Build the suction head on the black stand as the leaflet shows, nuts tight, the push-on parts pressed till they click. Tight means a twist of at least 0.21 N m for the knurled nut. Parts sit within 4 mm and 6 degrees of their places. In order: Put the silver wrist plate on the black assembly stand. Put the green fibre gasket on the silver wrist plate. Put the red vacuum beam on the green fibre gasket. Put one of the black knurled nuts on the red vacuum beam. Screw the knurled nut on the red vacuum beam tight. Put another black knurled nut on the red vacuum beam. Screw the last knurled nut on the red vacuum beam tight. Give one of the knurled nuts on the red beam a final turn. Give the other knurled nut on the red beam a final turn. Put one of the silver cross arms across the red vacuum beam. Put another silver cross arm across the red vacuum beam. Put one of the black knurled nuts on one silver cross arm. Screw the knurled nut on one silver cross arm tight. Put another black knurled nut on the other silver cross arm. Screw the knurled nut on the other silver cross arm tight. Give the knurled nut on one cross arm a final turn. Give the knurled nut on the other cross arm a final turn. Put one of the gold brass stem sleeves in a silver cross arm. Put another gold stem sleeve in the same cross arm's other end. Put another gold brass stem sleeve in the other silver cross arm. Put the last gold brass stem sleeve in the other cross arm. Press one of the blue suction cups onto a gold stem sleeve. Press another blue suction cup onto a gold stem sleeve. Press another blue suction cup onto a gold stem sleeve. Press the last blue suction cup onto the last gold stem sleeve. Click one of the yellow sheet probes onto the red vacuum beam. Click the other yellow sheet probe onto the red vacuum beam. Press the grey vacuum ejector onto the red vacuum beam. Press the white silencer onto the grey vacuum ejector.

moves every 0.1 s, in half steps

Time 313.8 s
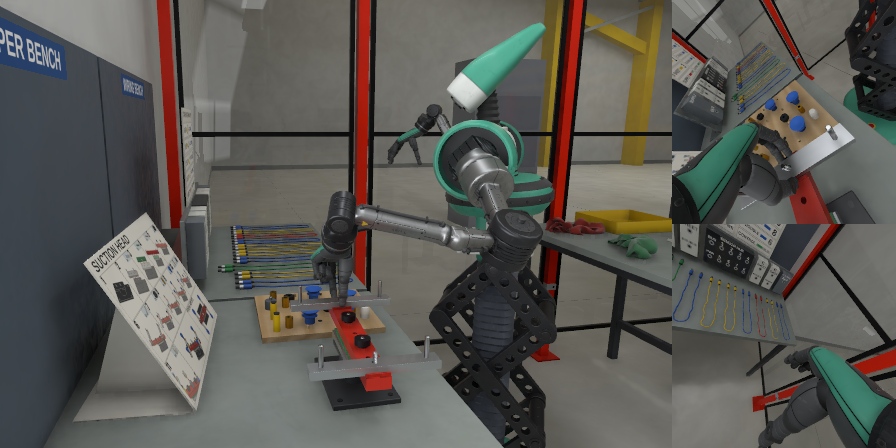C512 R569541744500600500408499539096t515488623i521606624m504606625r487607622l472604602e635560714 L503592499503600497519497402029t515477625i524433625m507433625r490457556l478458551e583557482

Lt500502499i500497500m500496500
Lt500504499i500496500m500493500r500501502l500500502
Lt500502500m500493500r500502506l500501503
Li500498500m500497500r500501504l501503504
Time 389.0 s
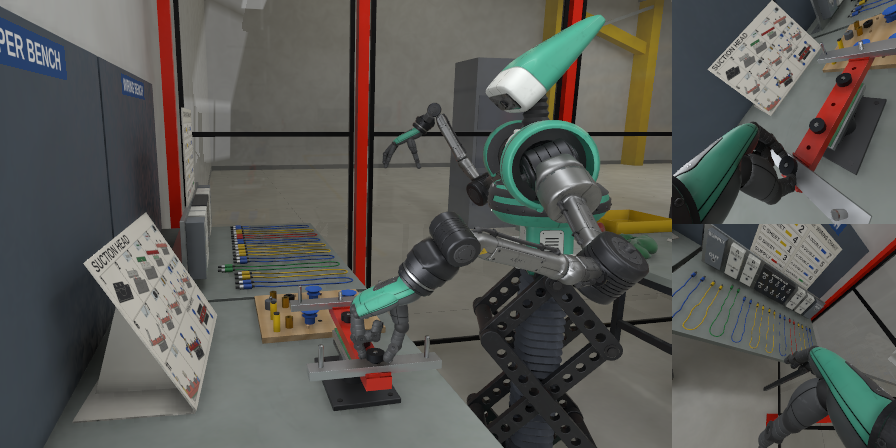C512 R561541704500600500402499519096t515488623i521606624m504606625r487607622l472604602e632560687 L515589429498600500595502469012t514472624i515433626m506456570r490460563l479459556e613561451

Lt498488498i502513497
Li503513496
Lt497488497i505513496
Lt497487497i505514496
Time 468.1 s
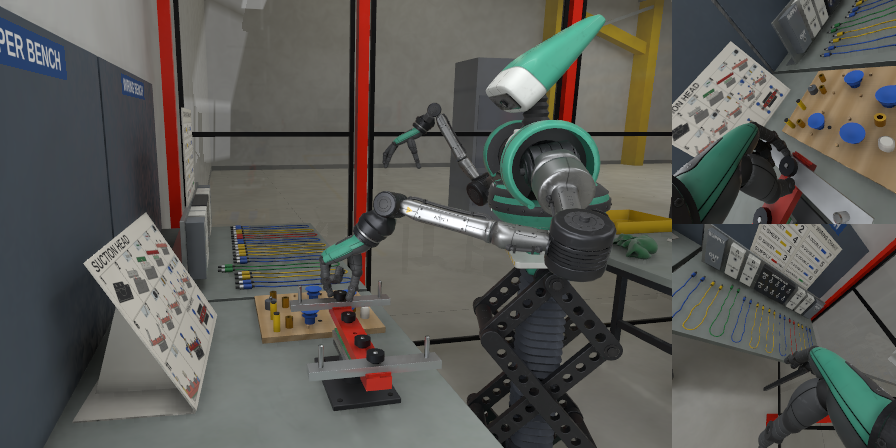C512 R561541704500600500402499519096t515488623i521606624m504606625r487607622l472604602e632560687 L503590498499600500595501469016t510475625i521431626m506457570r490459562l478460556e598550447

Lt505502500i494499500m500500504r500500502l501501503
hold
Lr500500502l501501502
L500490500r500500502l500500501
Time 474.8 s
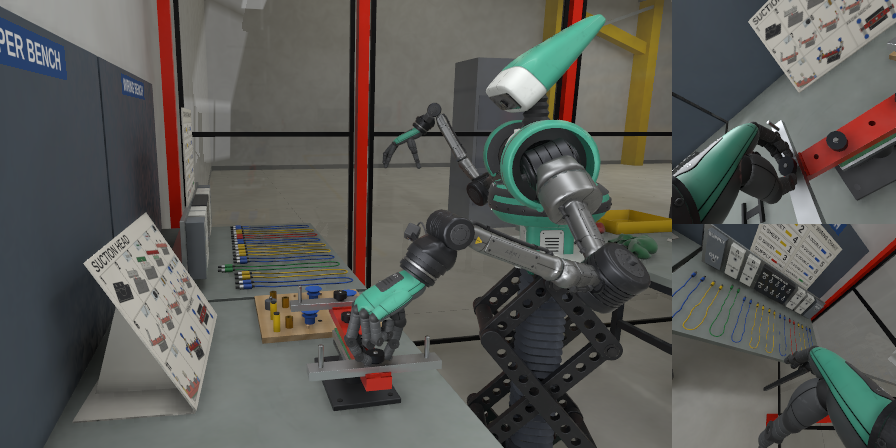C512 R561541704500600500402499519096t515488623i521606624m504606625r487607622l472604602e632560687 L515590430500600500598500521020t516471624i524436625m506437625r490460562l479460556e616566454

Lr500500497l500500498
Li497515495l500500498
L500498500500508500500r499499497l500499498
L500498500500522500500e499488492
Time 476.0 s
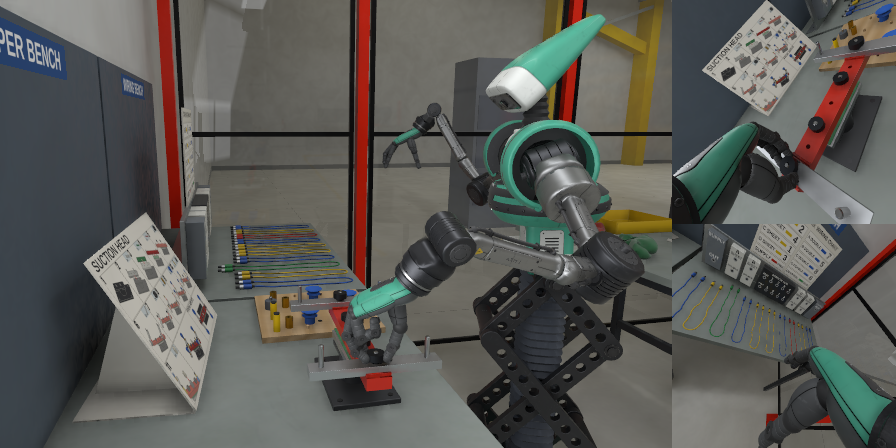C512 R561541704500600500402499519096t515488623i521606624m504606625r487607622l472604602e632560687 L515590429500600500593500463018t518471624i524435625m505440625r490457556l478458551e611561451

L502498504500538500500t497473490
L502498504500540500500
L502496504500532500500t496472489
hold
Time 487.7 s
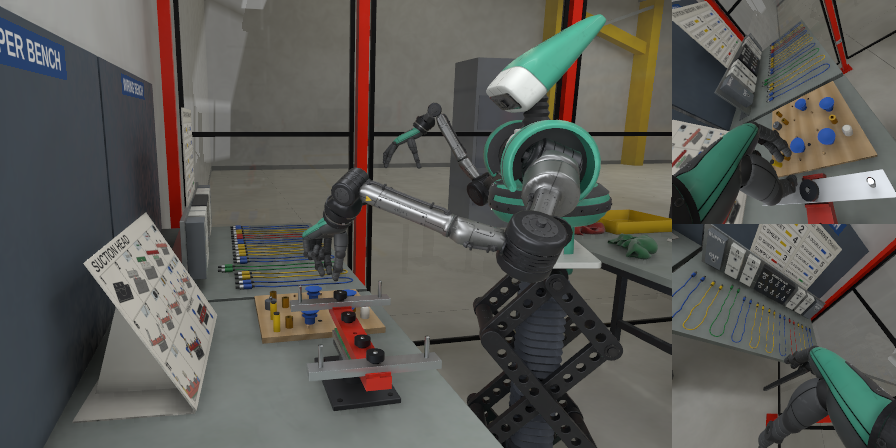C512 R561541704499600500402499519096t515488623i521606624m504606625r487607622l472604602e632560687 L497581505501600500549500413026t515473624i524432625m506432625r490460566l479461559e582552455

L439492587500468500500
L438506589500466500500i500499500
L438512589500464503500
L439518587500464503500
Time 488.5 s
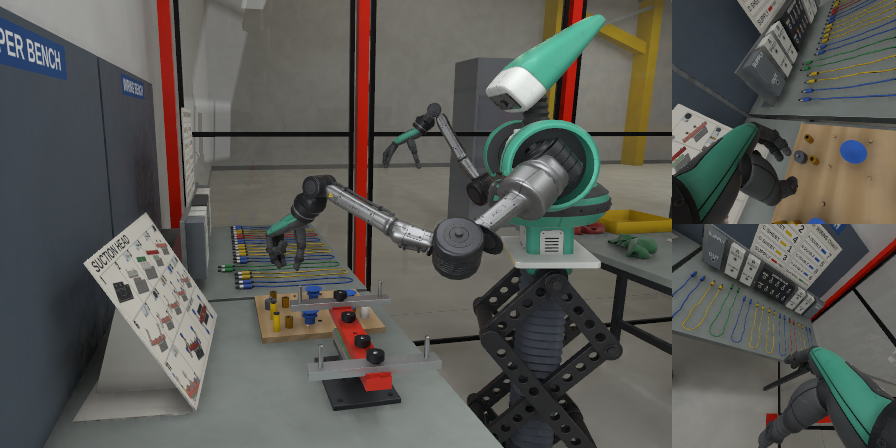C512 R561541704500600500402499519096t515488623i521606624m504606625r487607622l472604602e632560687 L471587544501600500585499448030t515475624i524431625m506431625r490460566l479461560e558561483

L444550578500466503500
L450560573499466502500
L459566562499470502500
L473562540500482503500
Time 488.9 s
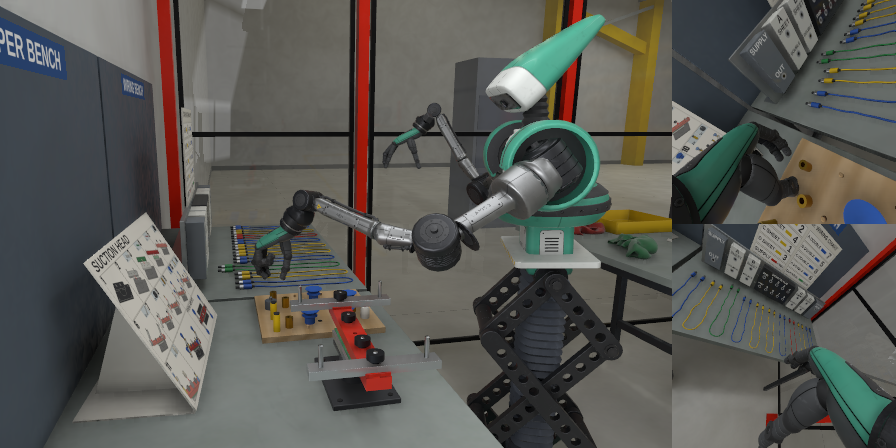C512 R561541704500600500402499519096t515488623i521606624m504606625r487607622l472604602e632560687 L462598557501600499594498466030t515475624i524431625m506431625r490460566l479461560e552562500

L488550518500492503500
L496530505
hold
hold
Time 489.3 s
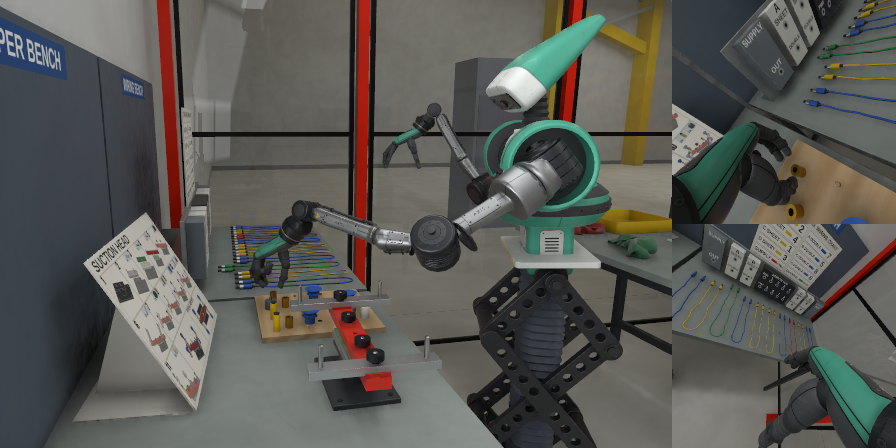C512 R561541704500600500402499519096t515488623i521606624m504606625r487607622l472604602e632560687 L460604560500600500595500470030t515475624i524431625m506431625r490460566l479461560e552564504

hold
hold
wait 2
L501516498
L503530500
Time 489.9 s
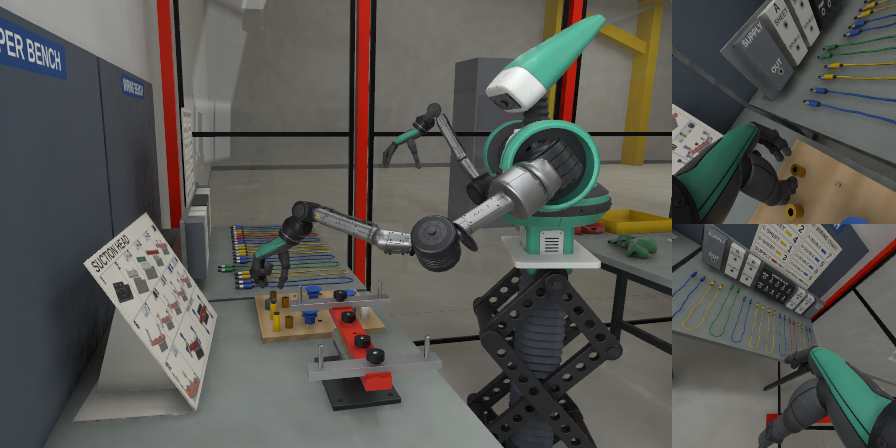C512 R561541704500600500402499519096t515488623i521606624m504606625r487607622l472604602e632560687 L460605560500600500595500470030t515475624i524431625m506431625r490460566l479461560e553564504

L502538501
L500532500
L500520500
hold
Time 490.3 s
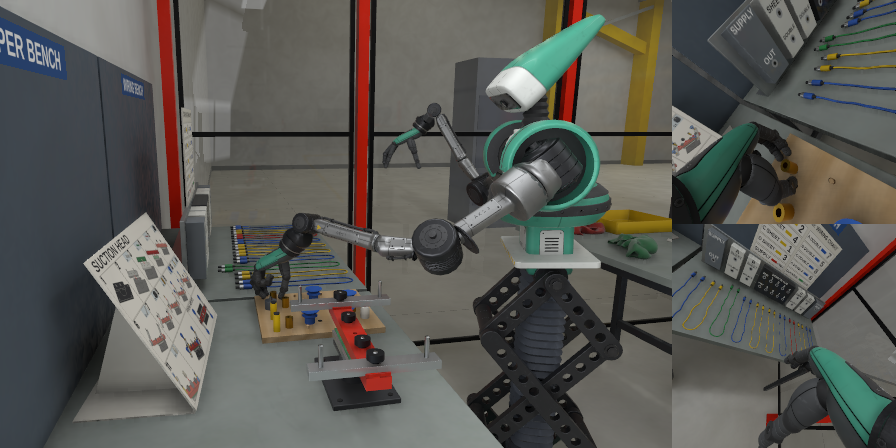C512 R561541704500600500402499519096t515488623i521606624m504606625r487607622l472604602e632560687 L460612560500600500595500470030t515475624i524431625m506431625r490460566l479461560e554566505

hold
hold
L502498501t500495500i500505500m500505500
L502498501503500500500t500489500i500510500m500510500
Lt500489500i500511500m500511500
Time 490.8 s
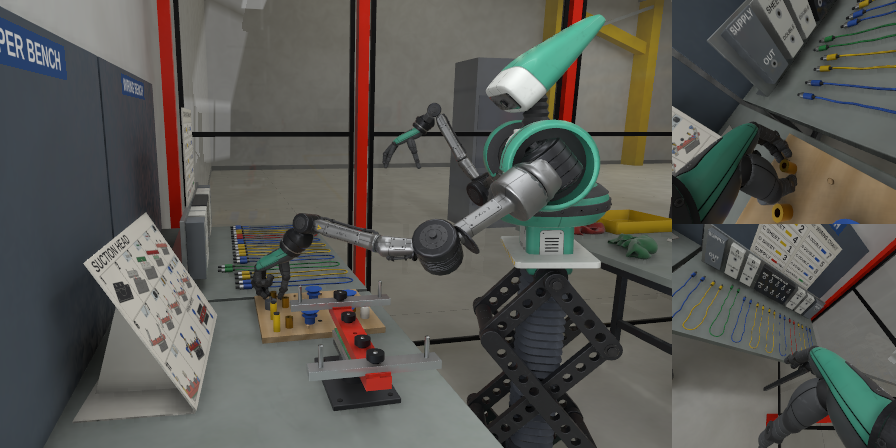C512 R561541704500600500402499519096t515488623i521606624m504606625r487607622l472604602e632560687 L460612560500600500595500470020t515471624i524435625m506436625r490460566l479461560e554566505

Lt501496499i500501499m500501499r500500499l500500499
Lt501492498i499503499m500502499r500500497l500500498
Lt502487496i499505498m500504498l501500497
L500494500t501489496i499507498m500506498r500500497
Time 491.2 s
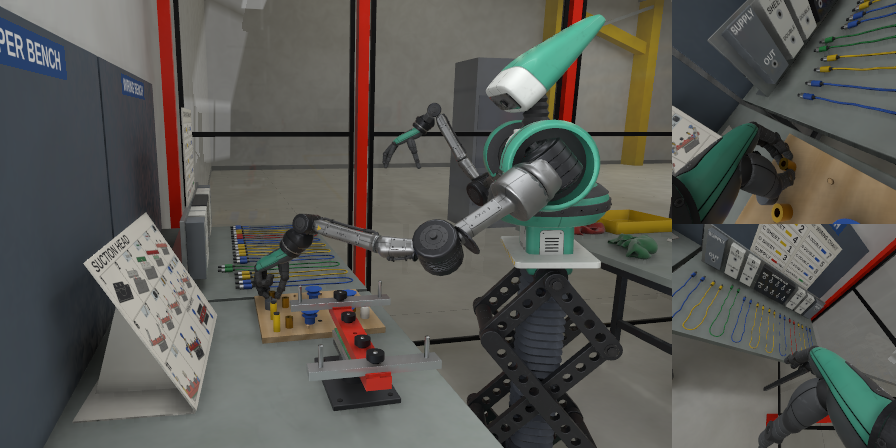C512 R561541704500600500402499519096t515488623i521606624m504606625r487607622l472604602e632560687 L460612560500600501595500470011t515464624i524438625m506439625r490460564l479461558e554566505

L500474497t501489497i499508498m500506498r500500497l501499498
L503450490t500490497r500500497l500500498
L510426469r500500497l500500498
L515414447t500489496r500500497l500500498
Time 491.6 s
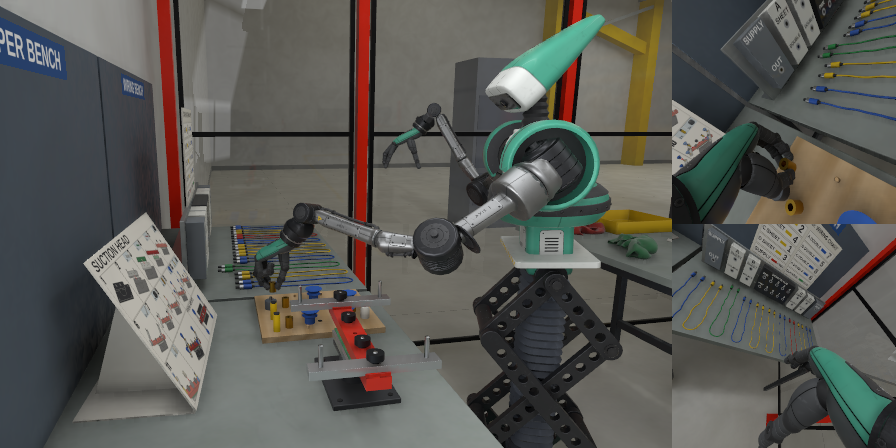C512 R561541704500600500402500519096t515488623i521606624m504606625r487607622l472604602e632560687 L461603557500600501595500470009t515464624i524440625m506440624r490460561l479460555e554565501

L520418428
L524428414r500499498l500499498
L526438405500502500500e522482422
L526444399
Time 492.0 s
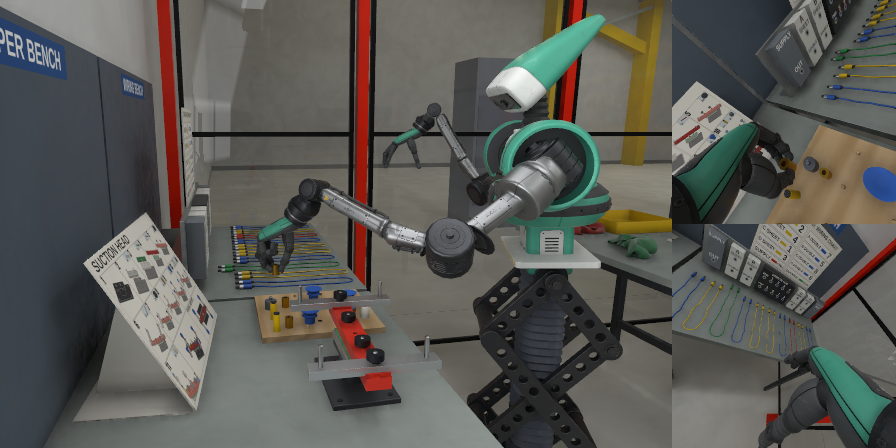C512 R561541704500600500402499519096t515488623i521606624m504606625r487607622l472604602e632560687 L465589543500600501595501470009t515464624i524440625m506440625r490459558l479459553e557562487

L528452396r499499498l500499498
L531458393
L529462392
L529466392500500500500r500498499
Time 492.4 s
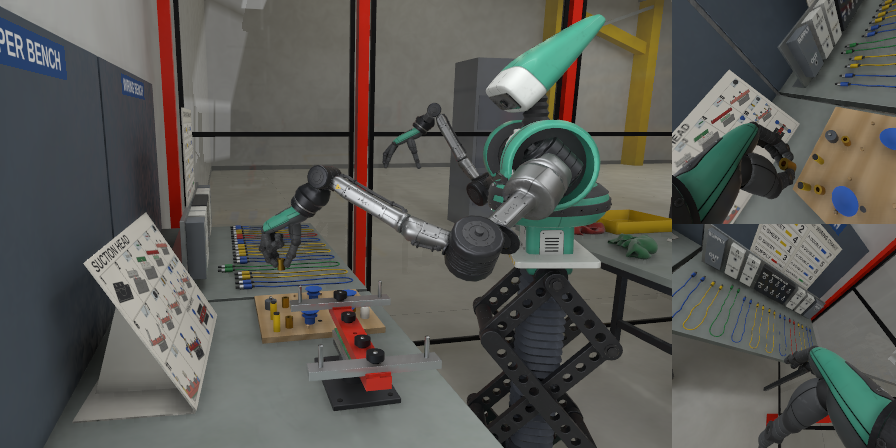C512 R561541704500600500402499519096t515488623i521606624m504606625r487607622l472604602e632560687 L471578518499600501595501469009t515464624i524440625m506440625r490459556l478458551e564558472

L530470390
L530472390
L530474390
L530478390
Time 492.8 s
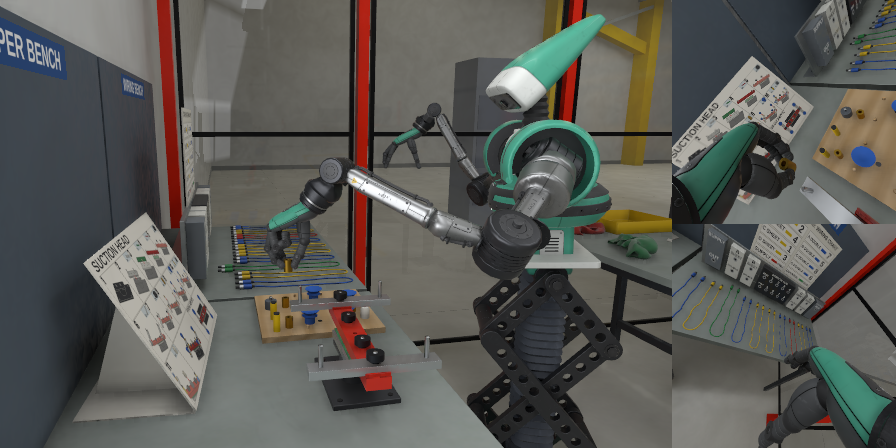C512 R561541704500600500402499519096t515488623i521606624m504606625r487607622l472604602e632560687 L476573498499600501595502469009t515464624i524440625m506440625r490457555l478458551e575552459

L530482390500500500500
L529484389
L530486388
L532488389
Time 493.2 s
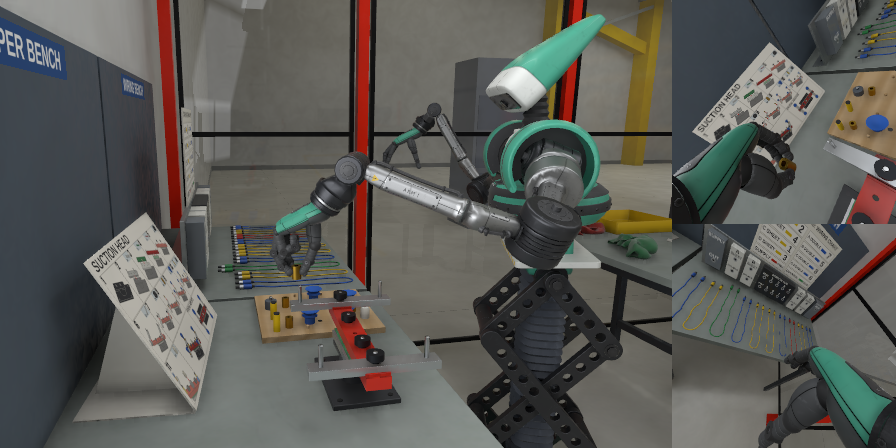C512 R561541704499600500402499519096t515488623i521606624m504606625r487607622l472604602e632560687 L482569475498600501595502469009t515464624i524440625m506440625r490457555l478458551e586545450

L530492390500500500500
L530496390
L530502390
L530508390
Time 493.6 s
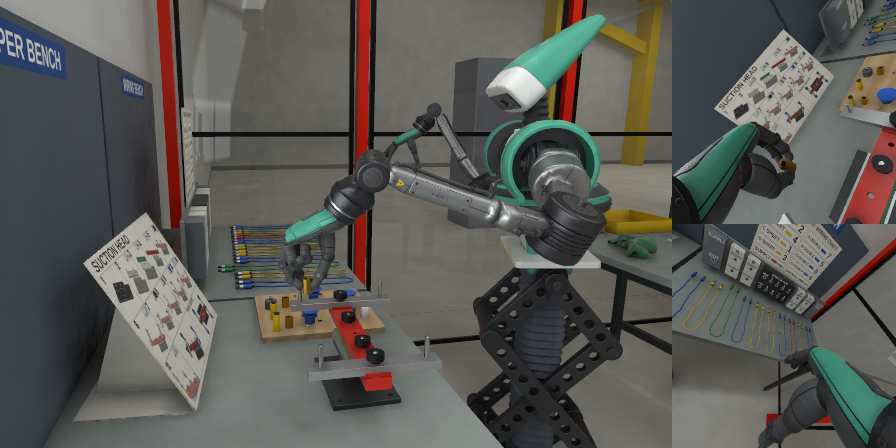C512 R561541704499600500402499519096t515488623i521606624m504606625r487607622l472604602e632560687 L489568448498600502595503469009t515464624i524440625m506440625r490457555l478458551e592543447

L529518392
L527528401500500500500
L521536427t499490497m500506497
L513538456
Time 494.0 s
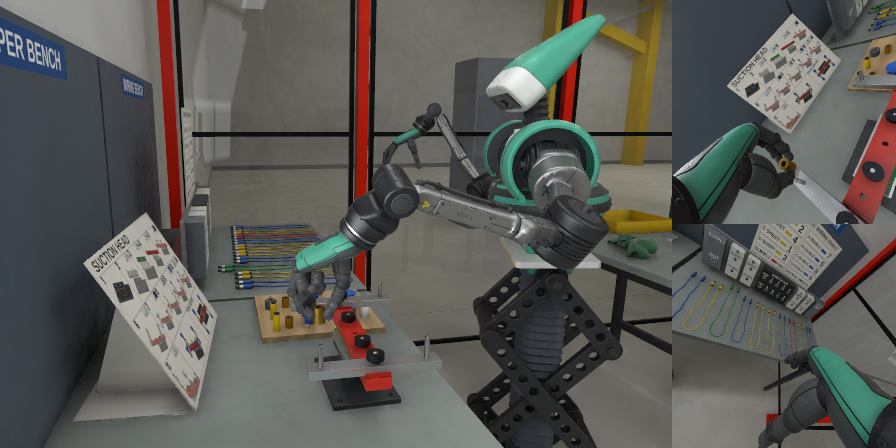C512 R561541704499600500402499519096t515488623i521606624m504606625r487607622l472604602e632560687 L494573428497600502595503469009t515464624i524440625m506440624r490457555l478458551e593545447

L505526481
hold
hold
hold
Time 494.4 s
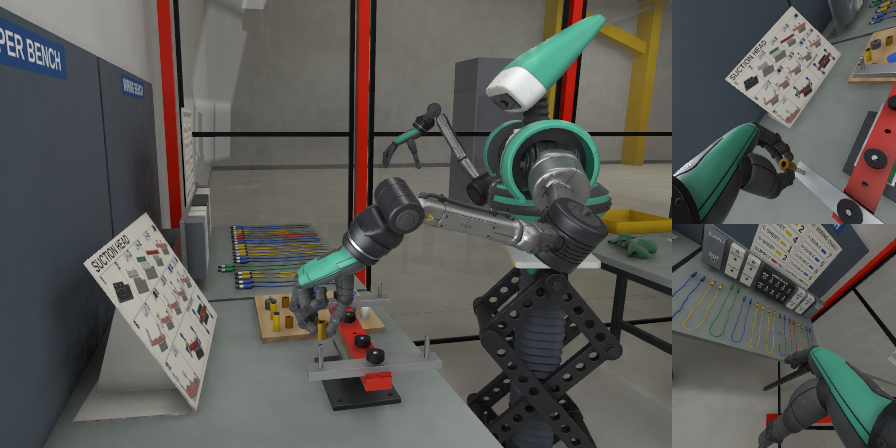C512 R561541704500600500402499519096t515488623i521606624m504606625r487607622l472604602e632560687 L495577426498600502595503469009t515465624i524440625m506441624r490457555l478458551e593546447

hold
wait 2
L500500500
L500502500501500498500
L500504500504500498500
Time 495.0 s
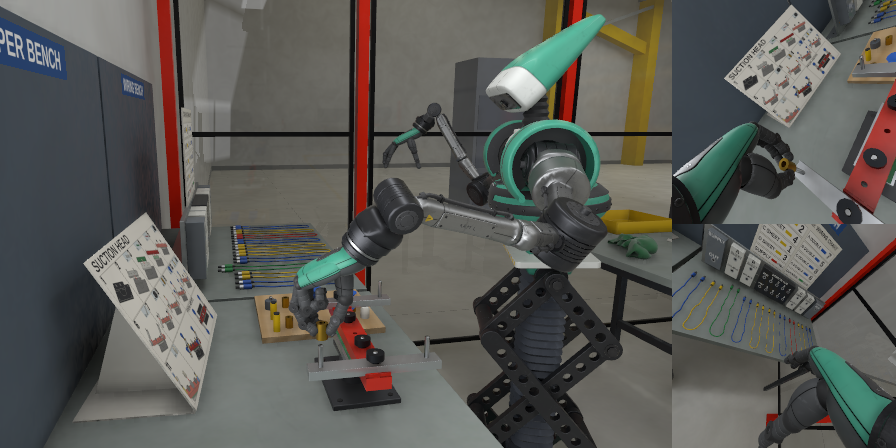C512 R561541704500600500402499519096t515488623i521606624m504606625r487607622l472604602e632560687 L495577426498600502595502469009t515465624i524440625m506441624r490457555l478458551e592546447

L497504500
L497504500
L500506500501500498500
L502506501
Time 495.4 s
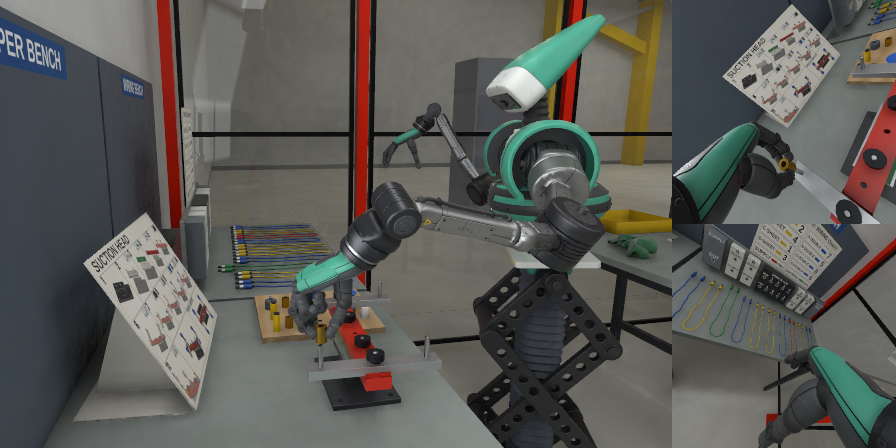C512 R561541704500600500402499519096t515488623i521606624m504606625r487607622l472604602e632560687 L495579426499600504595502469009t515465624i524440625m506441624r490457555l478458551e592546448

L500504500
L500504500
L500504500
L500506500
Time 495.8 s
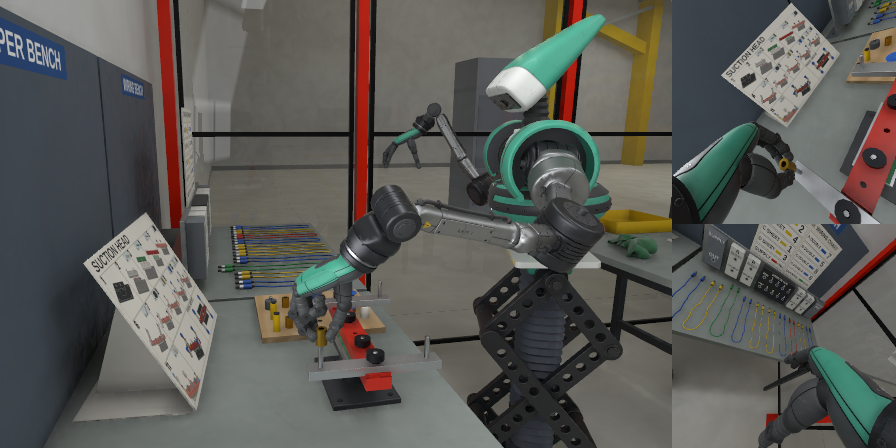C512 R561541704500600500402499519096t515488623i521606624m504606625r487607622l472604602e632560687 L495580426499600504595502469009t515465624i524440625m506441624r490457555l478458551e591546448

L500508500
L500510500e504498498
L500512500
L501510498
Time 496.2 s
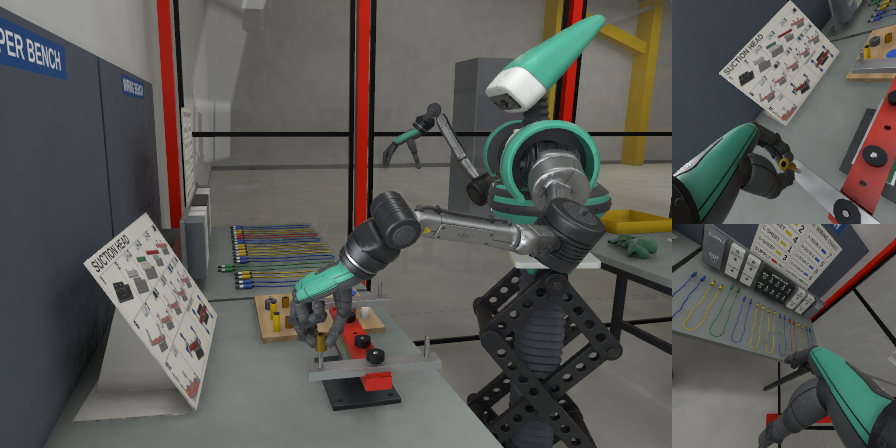C512 R561541704500600500402499519096t515488623i521606624m504606625r487607622l472604602e632560687 L495582426499600504595502469009t514465624i524440625m506441624r490457555l478458551e592546448

L502510501
L502510501
L500512500t501489497
L500512500
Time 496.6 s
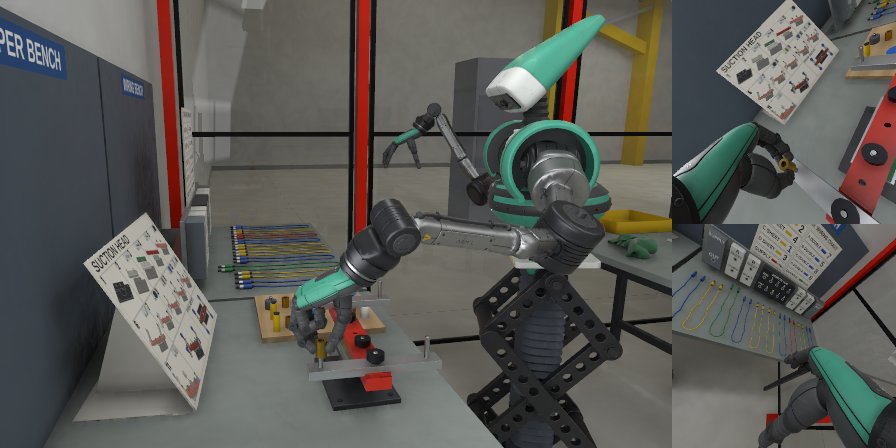C512 R561541704500600500402499519096t515488623i521606624m504606625r487607622l472604602e632560687 L495584426499600504595502469009t514465624i524440625m506440624r490457555l478458551e592547448

L500510500
L500510500
L500510500
L500508500
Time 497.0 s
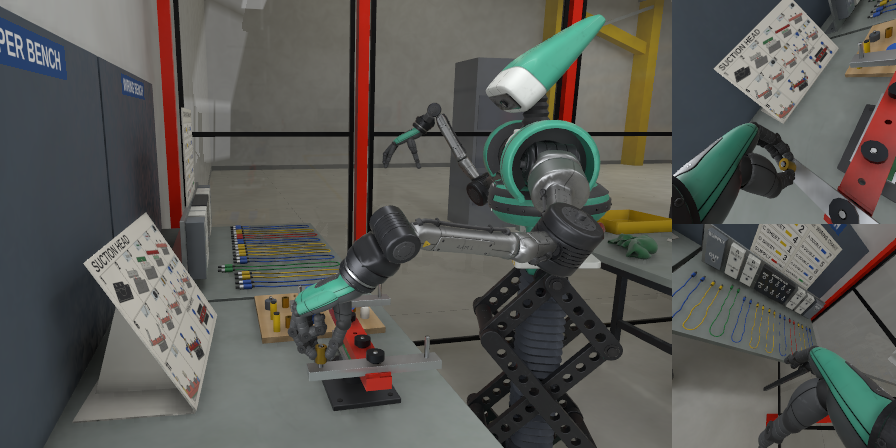C512 R561541704500600500402499519096t515488623i521606624m504606625r487607622l472604602e632560687 L495587426499600504595502469009t515465624i524440625m506440624r490457555l478458551e592548448

L501506498
L501506498
L502506501
hold
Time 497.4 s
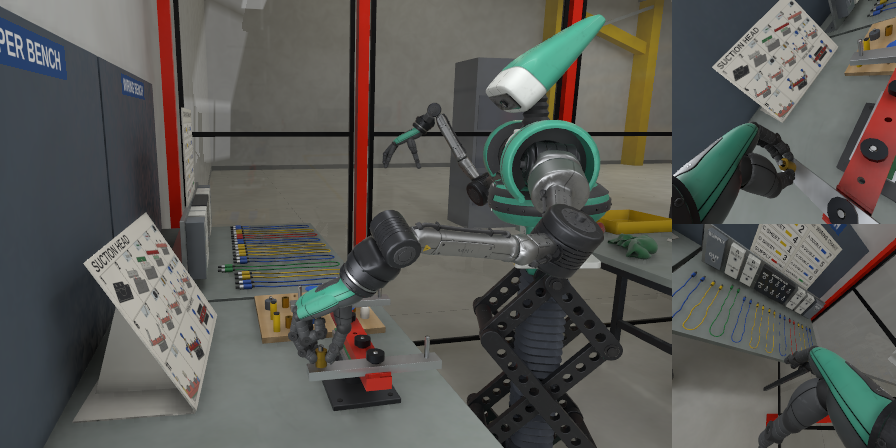C512 R561541704500600500402499519096t515488623i521606624m504606625r487607622l472604602e632560687 L495588426499600504595502469009t515465624i524440625m506440624r490457555l478458551e592549449

L500500500
hold
hold
hold
L503500500
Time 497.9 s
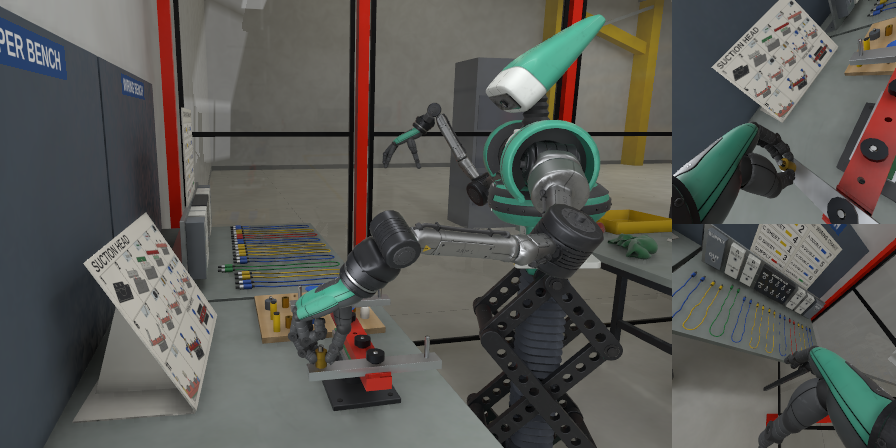C512 R561541704500600500402499519096t515488623i521606624m504606625r487607622l472604602e632560687 L495588426499600504595502469009t515465624i524440625m506440624r490457555l478458551e592549449

L504500498
L506500499
L506498499
L507498498
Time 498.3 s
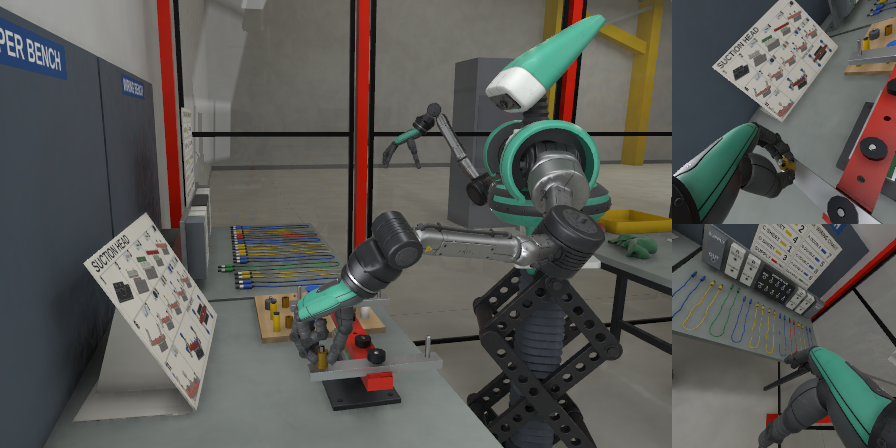C512 R561541704500600500402500519096t515488623i521606624m504606625r487607622l472604602e632560687 L495588425499600504595502469009t515464624i524440625m506440624r490457555l478458551e593549448

hold
hold
hold
Lt501495498i499503499m500503499
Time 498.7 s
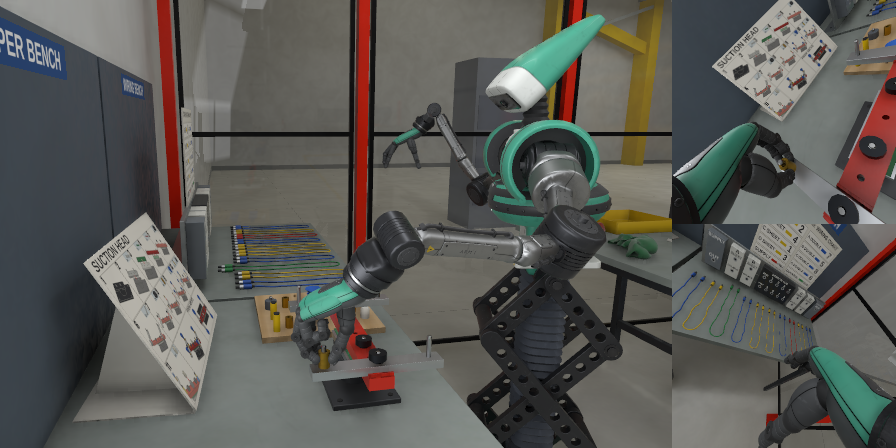C512 R561541704500600500402499519096t515488623i521606624m504606625r487607622l472604602e632560687 L496588425499600504595502469009t515464624i524440625m506440624r490457555l478458551e593549448

Lt500499500i500500501m500500501
Lt500501500i500499500m500499500
Lt500502500i500499499m500498499
L502500501t500502500i500498499m500498499
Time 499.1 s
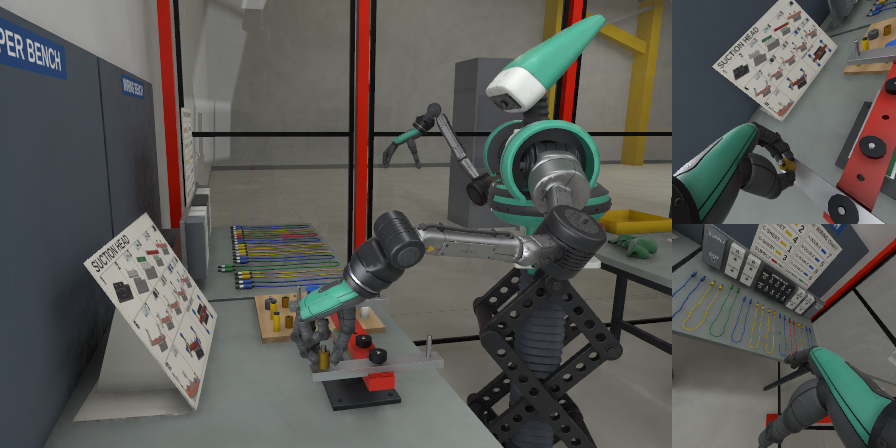C512 R561541704500600500402499519096t515488623i521606624m504606625r487607622l472604602e632560687 L496588425499600504595502469013t515466624i524438625m506438625r490457555l478458551e593549448

Lt500503500i500497500m500497500
Lt500506500i500495500m500494500r500502504l500501503
Lm500495501
Li499498500m500498501r500502507l501502506
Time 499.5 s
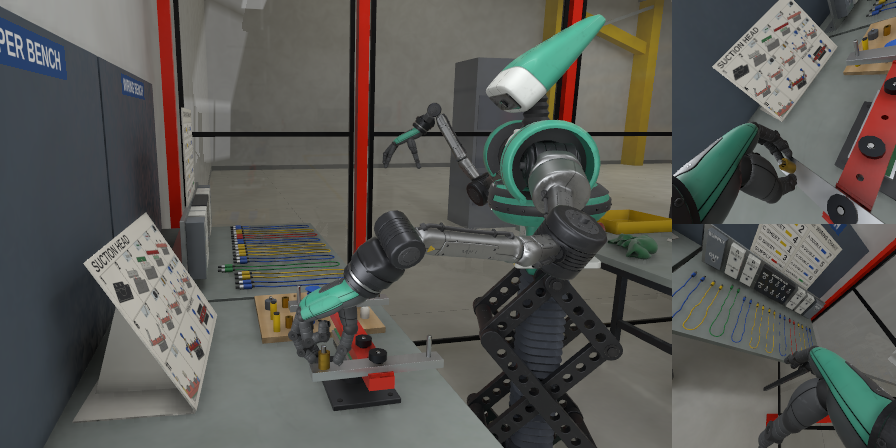C512 R561541704500600500402499519096t515488623i521606624m504606625r487607622l472604602e632560687 L496588425499600504595502469024t515472624i524433625m506432625r490459559l478459553e593549448

Ll500501504
Lm500501500r500500504l500500503
Lr500500502l500500502
Lr500500502
Lr500500502l501500501
Ll501500501
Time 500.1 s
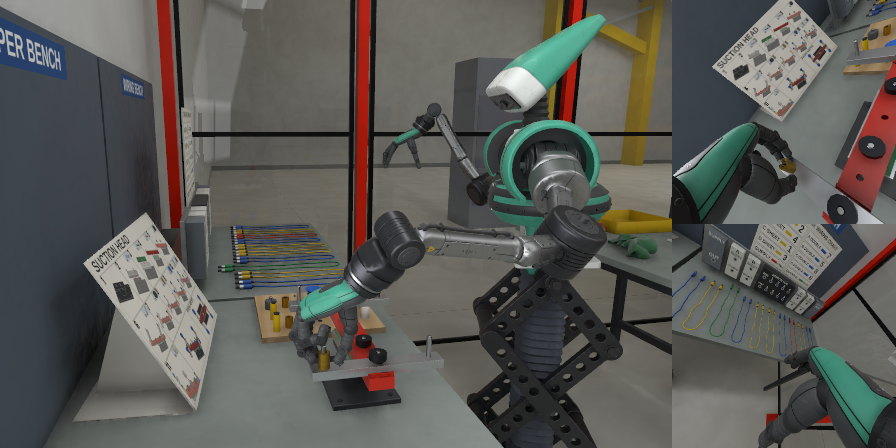C512 R561541704500600500402499519096t515488623i521606624m504606625r487607622l472604602e632560687 L496588425499600504595502469025t515473624i523433625m506433625r490460566l479460558e593549448

L500486500t500503500i500498500m500498500
L500464500
L497438510500502500500
L494418529500508500500
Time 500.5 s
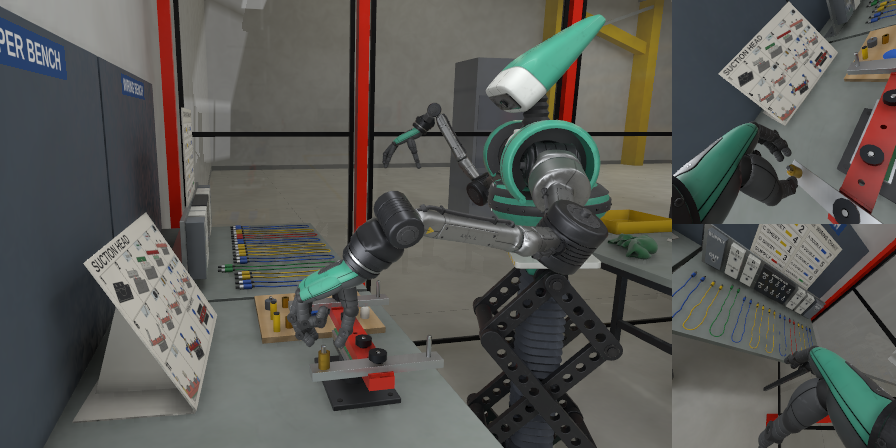C512 R561541704500600500402499519096t515488623i521606624m504606625r487607622l472604602e632560687 L496579427499600504595502468029t515475624i523431625m507431625r490459566l479460559e593547448

L488416555499512502500
L484432580500518500500
L480454597498520499500e490476497
L476472605498520499500e488478498
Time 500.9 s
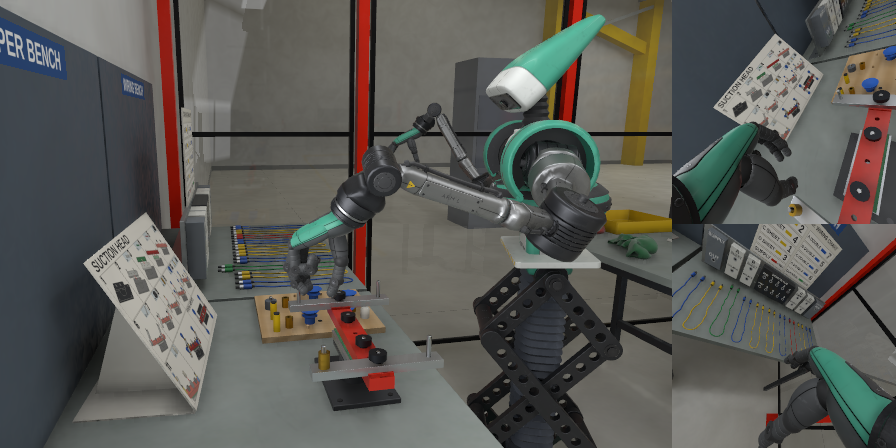C512 R561541704500600500402499519096t515488623i521606624m504606625r487607622l472604602e632560687 L493567441500600503591501458030t515476624i523431625m507431625r490459566l479460559e591541447

L475486609500522500500
L474494611502522501500
L472500609502522501500
L472506609500520500500
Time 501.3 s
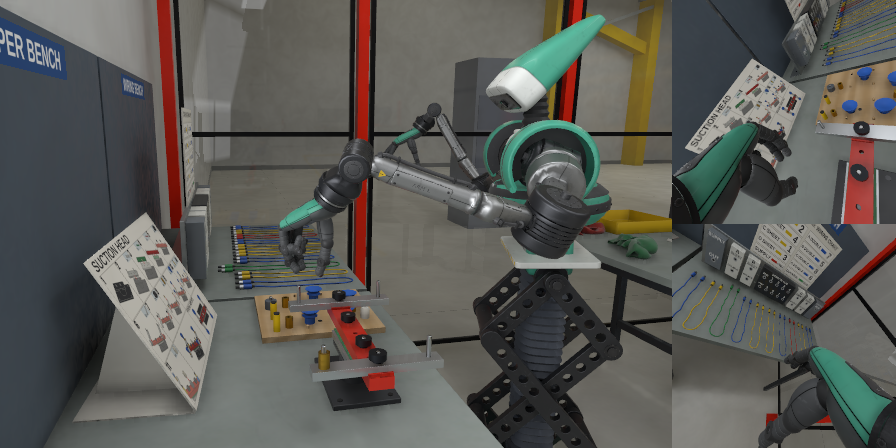C512 R561541704500600500402499519096t515488623i521606624m504606625r487607622l472604602e632560687 L487566467500600502582501443030t515476624i523431625m507431625r490459566l479460559e586541448

L474510611500520500500
L474516611502522501500
L475520609502522501500
L475522606499520502500
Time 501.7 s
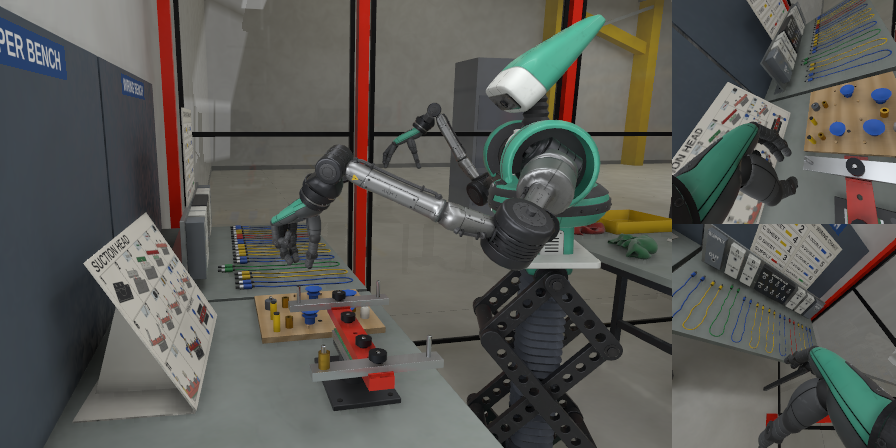C512 R561541704500600500402499519096t515488623i521606624m504606625r487607622l472604602e632560687 L482569490501600502572501431030t515476624i523431625m507431625r490459566l479460559e576548456

L475526606499520502500
L475530606500522500500
L476532605500522500500
L476536605499520502500
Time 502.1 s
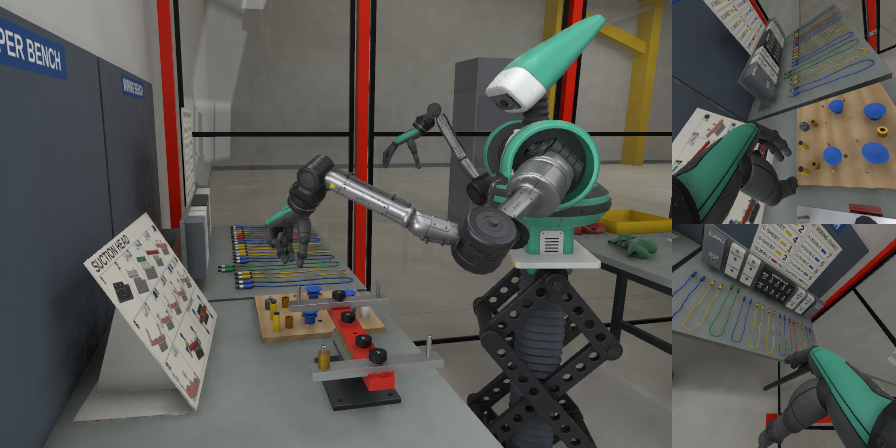C512 R561541704500600500402499519096t515488623i521606624m504606625r487607622l472604602e632560687 L478575510501600501562500421030t515476624i523431625m507431625r490459566l479460559e565553467

L477540603500520503500
L477546600500522503500
L478550596499522502500
L478556593499520502500
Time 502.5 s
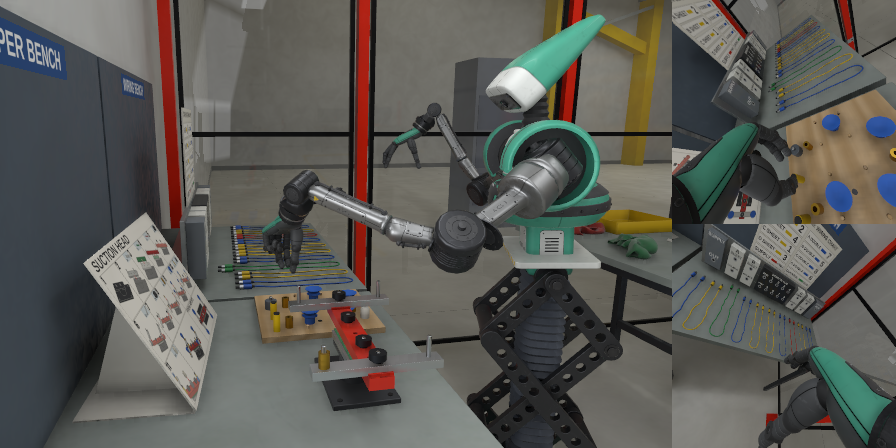C512 R561541704500600500402499519096t515488623i521606624m504606625r487607622l472604602e632560687 L473586534501600500547499412030t515476624i523431625m507431625r490459566l479460559e557557480

L480564587500518500500
L482574578502516501500
L486574558500512503500
L492564532
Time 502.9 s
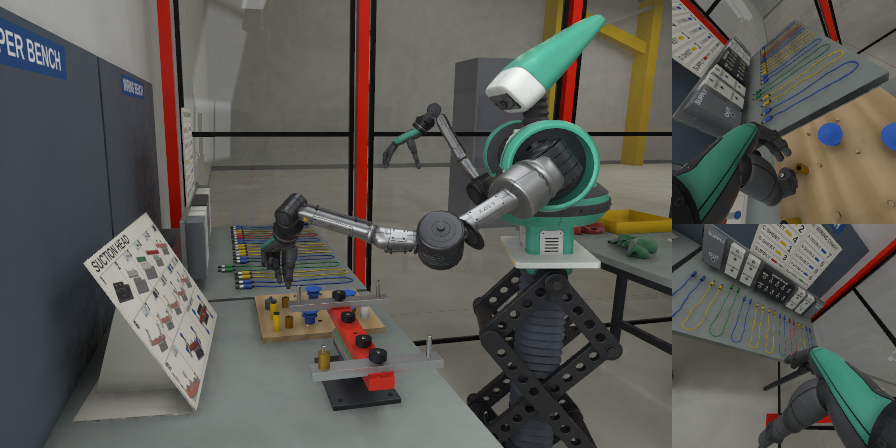C512 R561541704500600500402499519096t515488623i521606624m504606625r487607622l472604602e632560687 L469601548500600500537499407030t515476624i523431625m507431625r490459566l479460559e552560494

L497542513
L500518503
hold
L501500498500500500500
hold
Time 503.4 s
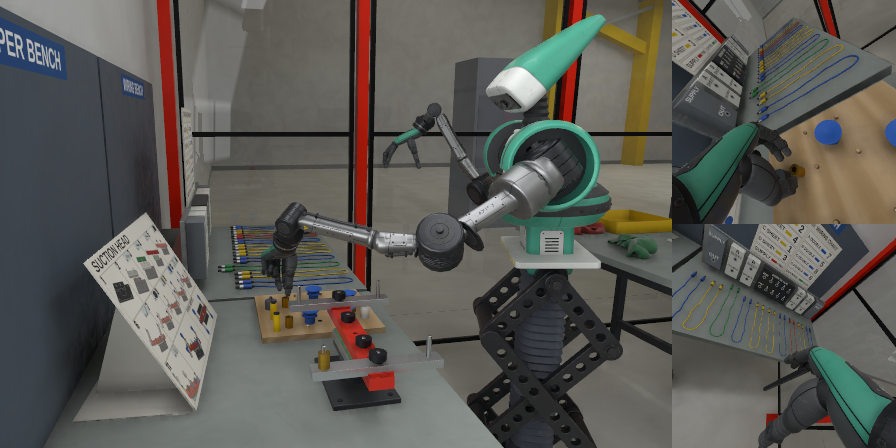C512 R561541704500600500402499519096t515488623i521606624m504606625r487607622l472604602e632560687 L469604549500600500538500407030t515476624i523431625m507431625r490459566l479460559e553561496

hold
L500498500
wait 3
L500514500
L498530499
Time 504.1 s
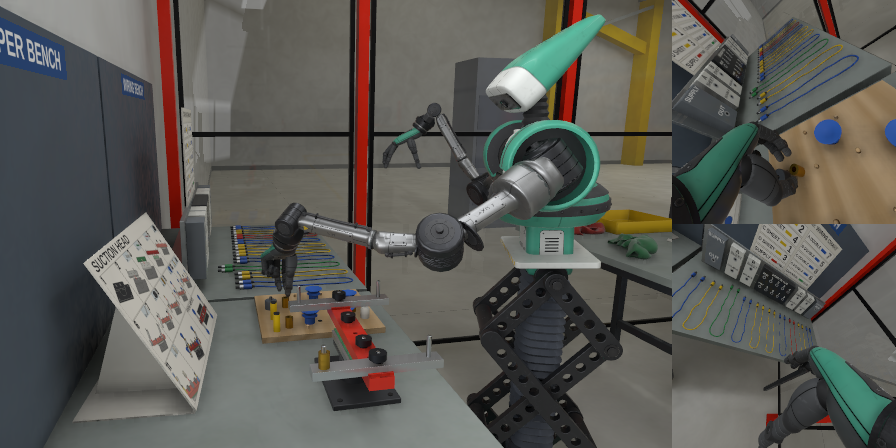C512 R561541704500600500402499519096t515488623i521606624m504606625r487607622l472604602e632560687 L469605549500600500538500407030t515476624i523431625m507431625r490459566l479460559e553561496

L500536500
L500532500
L500520500
hold
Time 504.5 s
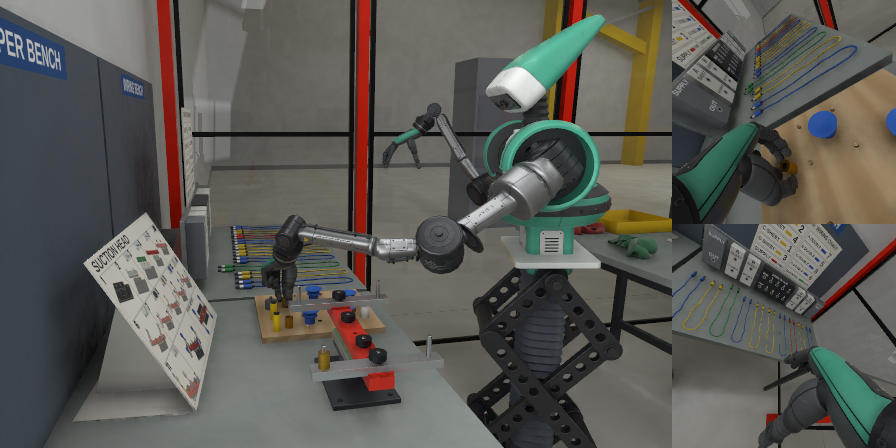C512 R561541704500600500402499519096t515488623i521606624m504606625r487607622l472604602e632560687 L469612549500600500538500407030t515476624i523431625m507431625r490459566l479460559e553563497

hold
hold
Lt500494500i500505500m500506500
L500498500t500489500i500510500m500511500
Lt500498500i500501500m500501500
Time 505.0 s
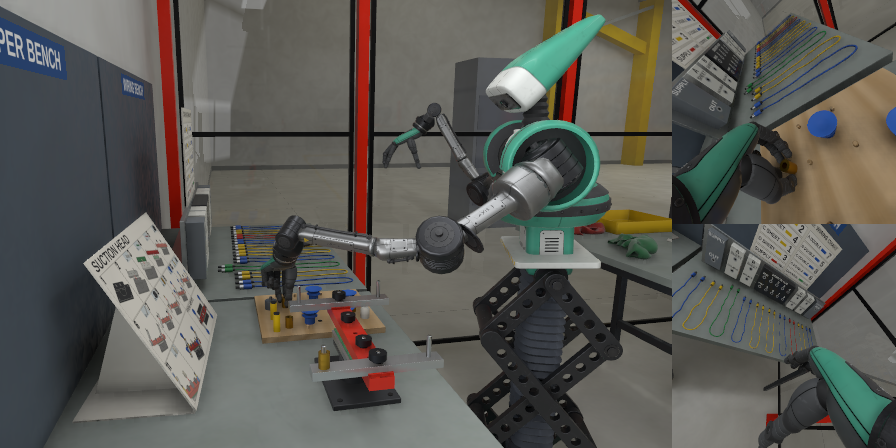C512 R561541704500600500402499519096t515488623i521606624m504606625r487607622l472604602e632560687 L469612549500600500538500407019t515470624i524436625m507437626r490459566l479460559e553563497

Lt501494498i500503499m500503498r500500499l500500499
Lt500497500i500504500m500504500r500501500l500500501
Lt500498500i500504500m500504500
Lt500504501m500504501
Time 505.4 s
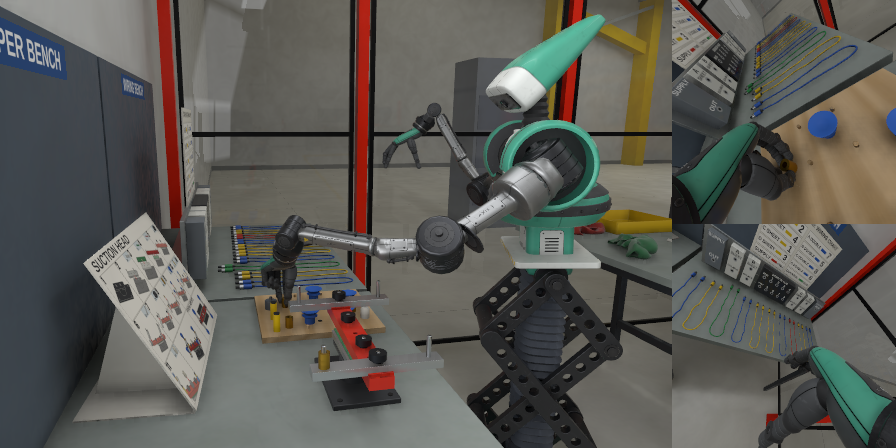C512 R561541704500600500402499519096t515488623i521606624m504606625r487607622l472604602e632560687 L469612549500600500538500407012t515467624i524439625m507440625r490460566l479461560e553563497

Lt500497499m500500499r500500499l500500499
Lt501490497i499502499m499502498r500500497l500500497
Lt501489497i499504499m499503498
Li499505498m500504498r500500497l501500497
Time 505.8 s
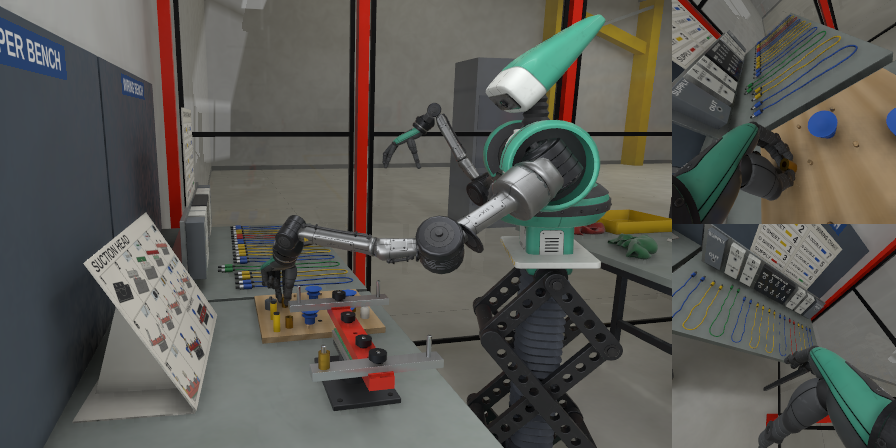C512 R561541704500600500402499519096t515488623i521606624m504606625r487607622l472604602e632560687 L469612549500600500538500407010t515465623i523439625m506441624r490460564l478460558e553563497

Li499507498m500505498r500500497
Lr500500497l501499498
Lr500500497l500499498
Lm500504499r500500497l500500498
